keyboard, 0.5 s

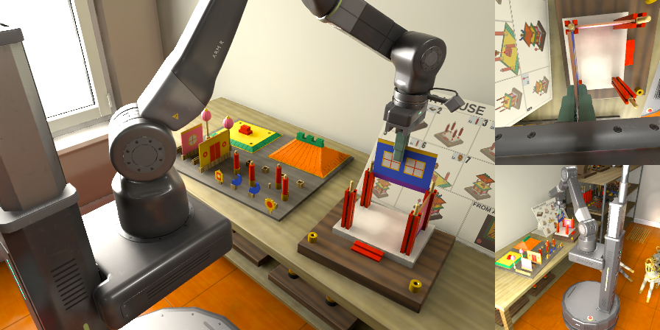R 330 436 757, 0 100 -1, -63 -1 -78, 3. Base. Camera 651, -1 52 86, 100 2 0

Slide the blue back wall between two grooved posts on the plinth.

> f42 x3
